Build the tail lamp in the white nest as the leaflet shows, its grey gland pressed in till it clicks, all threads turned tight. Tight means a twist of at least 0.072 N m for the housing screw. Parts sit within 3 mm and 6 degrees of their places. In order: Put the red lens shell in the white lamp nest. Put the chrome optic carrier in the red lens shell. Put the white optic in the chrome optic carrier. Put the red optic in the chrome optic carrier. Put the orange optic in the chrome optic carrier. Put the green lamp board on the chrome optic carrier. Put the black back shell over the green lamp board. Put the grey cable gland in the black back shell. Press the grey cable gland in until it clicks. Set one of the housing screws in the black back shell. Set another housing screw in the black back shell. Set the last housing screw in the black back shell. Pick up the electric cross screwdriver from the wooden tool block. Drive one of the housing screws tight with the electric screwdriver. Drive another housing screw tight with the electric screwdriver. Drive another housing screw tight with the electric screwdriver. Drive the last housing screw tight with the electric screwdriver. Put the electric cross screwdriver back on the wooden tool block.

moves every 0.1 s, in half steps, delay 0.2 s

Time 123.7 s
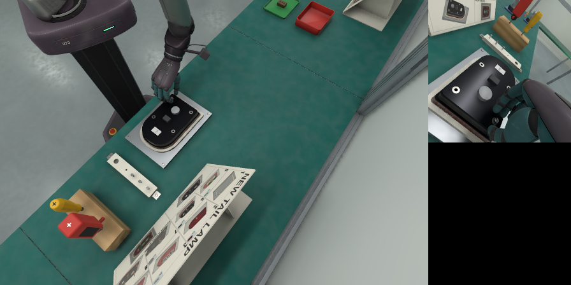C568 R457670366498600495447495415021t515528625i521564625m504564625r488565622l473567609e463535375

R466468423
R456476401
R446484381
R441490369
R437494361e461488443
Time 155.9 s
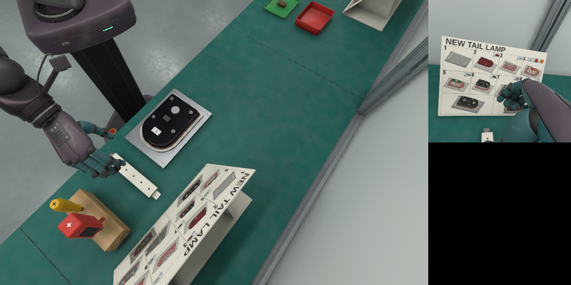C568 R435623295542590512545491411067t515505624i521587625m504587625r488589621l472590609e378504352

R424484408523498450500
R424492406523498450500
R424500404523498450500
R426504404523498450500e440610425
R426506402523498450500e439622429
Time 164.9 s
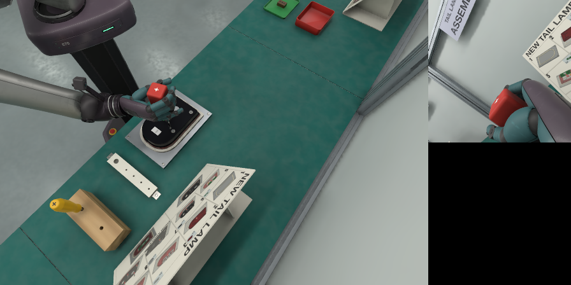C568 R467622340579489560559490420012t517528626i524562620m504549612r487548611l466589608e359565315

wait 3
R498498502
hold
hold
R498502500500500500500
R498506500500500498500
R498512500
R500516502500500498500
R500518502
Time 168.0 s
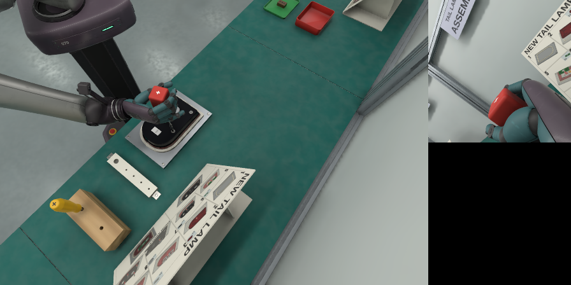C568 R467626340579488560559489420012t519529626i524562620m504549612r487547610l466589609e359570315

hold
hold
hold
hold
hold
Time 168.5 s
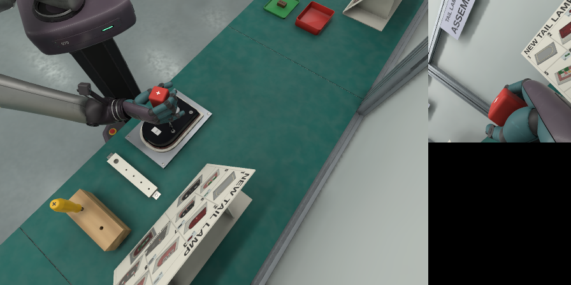C568 R467626340579488560559489420012t519529626i524562620m504549612r487547610l466589609e359570314

hold
hold
hold
hold
hold
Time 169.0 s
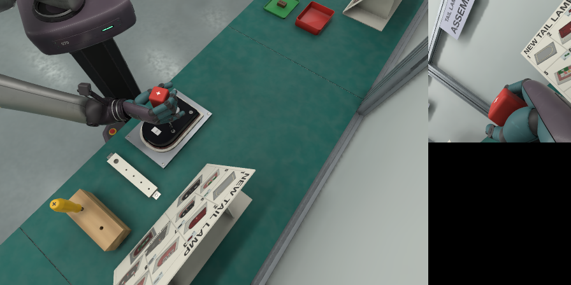C568 R467626340579488560559489420012t519529626i524562620m504549612r487547610l466589609e359570314

hold
hold
hold
hold
hold
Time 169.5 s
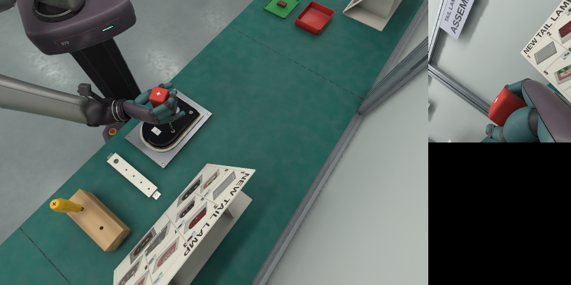C568 R467627340579488561560489420012t519529626i524562620m505549612r487547610l466589609e359570314

hold
hold
hold
R496508502500500500500
R496506502500494500500
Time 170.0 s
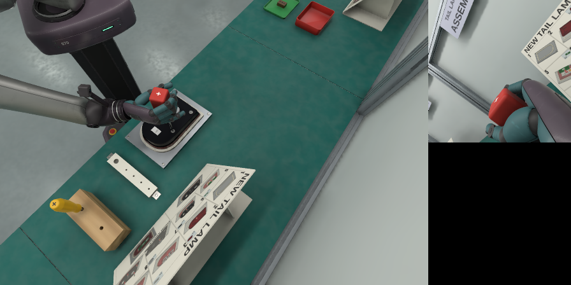C568 R467627340578488562561490421011t519529625i524563620m505548612r487547610l466589609e360570314

R494504504502484500500
R494502504502478502500
R494494504502476502500
R496486506500478502500
R498474508500488500500
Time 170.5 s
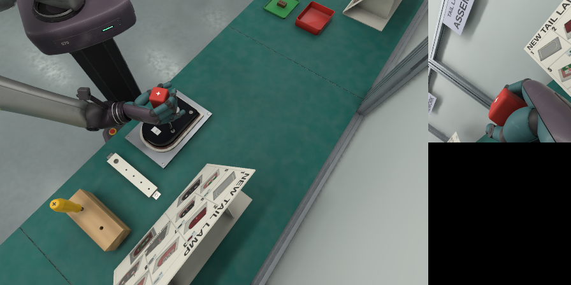C568 R466627340573488567566489426011t519529625i524563620m505548612r487547610l466589609e362568314

R506462516500500500500
R525464539500512500500
R549472561500518500500e494532498
R570484583500522500500
R578494592500522500500
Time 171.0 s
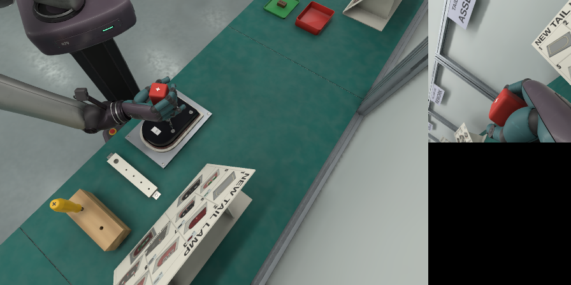C568 R467622342569488571571490430011t518529625i524563620m505548612r487547610l466589609e364562314

R566504579500520502500
R547510559500514502500
R525510535
hold
hold
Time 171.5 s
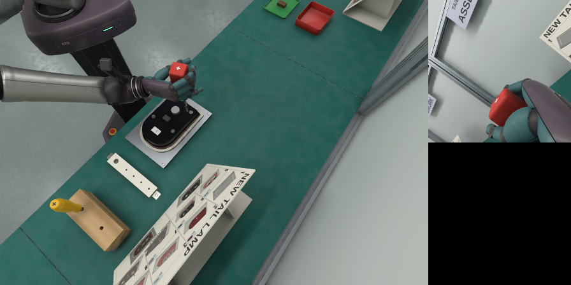C568 R480622357578487561560490421011t518529625i524563620m505548612r487547610l466589609e368579311

hold
R498498502
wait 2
R498502502498502500500
R498506502
R498510502498502498500
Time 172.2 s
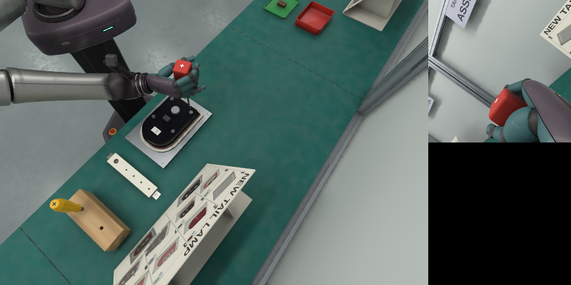C568 R481622358579487560560491420011t518529625i524563620m505548612r487547610l466589609e368580311

R498514502498500498500
R498516502
R498518502
R500516502
R500514502
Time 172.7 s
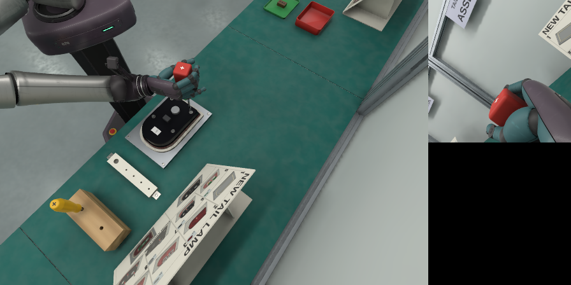C568 R481625358579487560559489420011t518529625i524563620m505548612r487547610l466589609e369583311

hold
hold
hold
hold
R498510500
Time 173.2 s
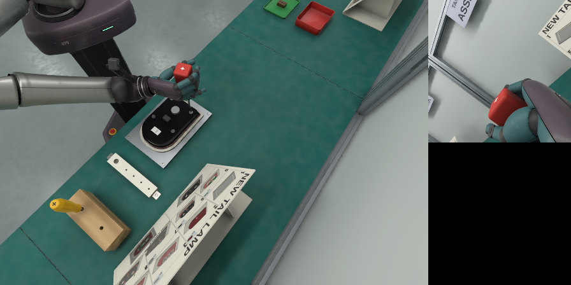C568 R481626359579487560559488420011t519529625i524563620m505548612r487547610l466589609e370584311

hold
R498510500
hold
hold
R498510500
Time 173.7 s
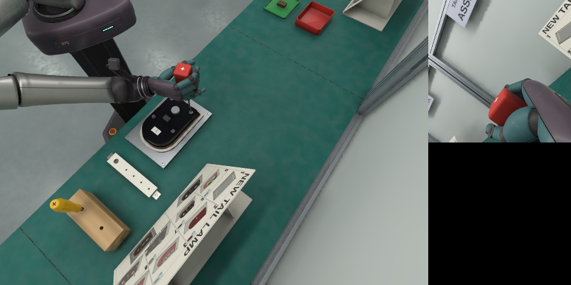C568 R481626359579487560559488420011t519529625i524563620m505548612r487547610l466589609e370584311

hold
hold
hold
hold
hold
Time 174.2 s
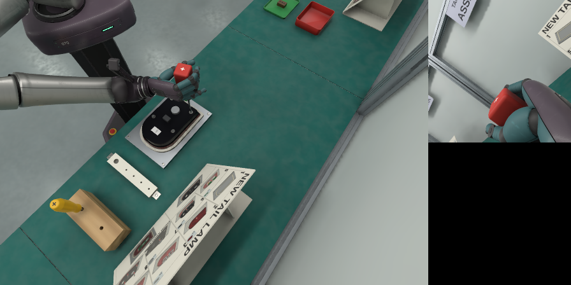C568 R481626359579487560559488420011t519529625i524563620m505548612r487547610l466589609e370584311

hold
hold
R498510500
hold
hold
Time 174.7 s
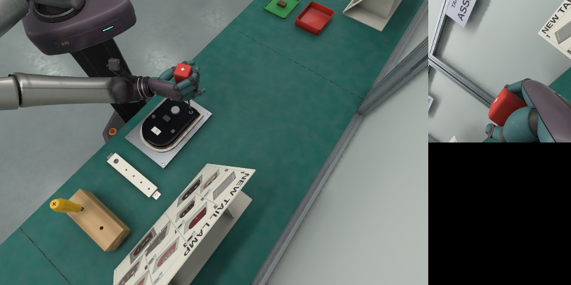C568 R481626359579487560559488420011t519529625i524563620m505548612r487547610l466589609e370584311

hold
hold
hold
hold
hold
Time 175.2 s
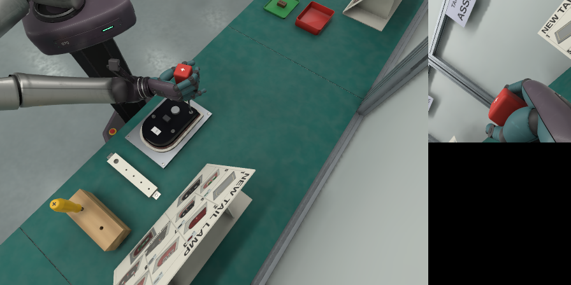C568 R481627359579487560559488420011t519529625i524563620m505548612r487547610l466589609e370584311

hold
R500508500
hold
hold
hold
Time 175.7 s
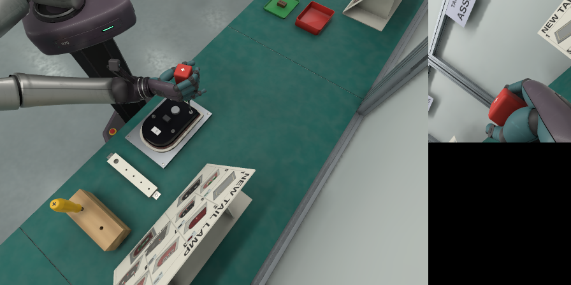C568 R481627359579487560559488420011t519529625i524563620m505548612r487547610l466589609e370584311

hold
R498508500
hold
hold
hold
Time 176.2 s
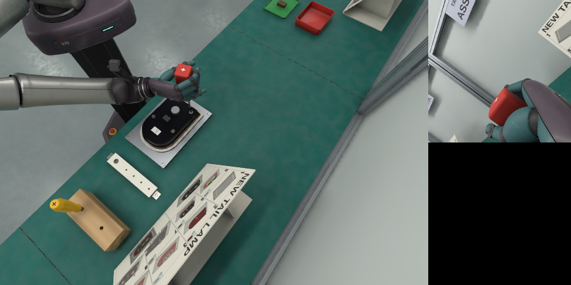C568 R482627359578487561560488421011t519529625i524563620m505548612r487547610l466589609e370584311

R496510500
hold
hold
R496508500502502500500
R496508500502496502500
R496506502502486502500
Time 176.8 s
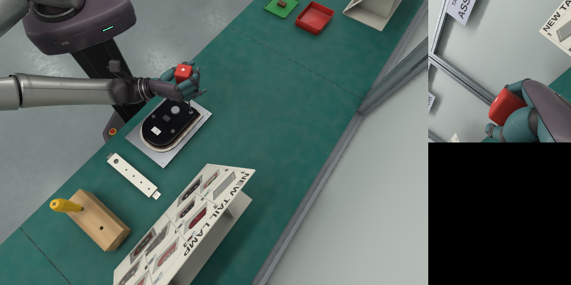C568 R481627359577487562561488422011t519529625i524563620m505548612r487547610l466589609e370583311

R494504504502478502500
R494498504502476500500
R494490506502478500500
R492478506502488500500e496472502
R486466512500498500500e480476506
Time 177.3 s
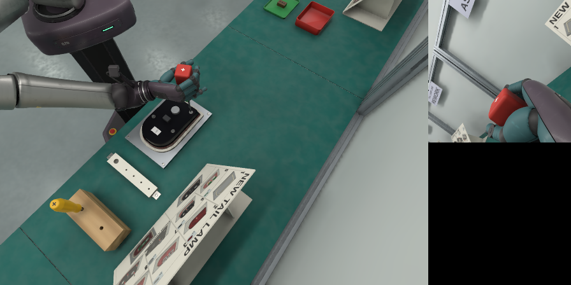C568 R481627360569488571570489430011t519529625i524563620m505548612r487547610l466589609e374577310

R463462527500510500500
R441468547500518500500
R421482564500524500500
R413492572500524500500
R425502560500520500500
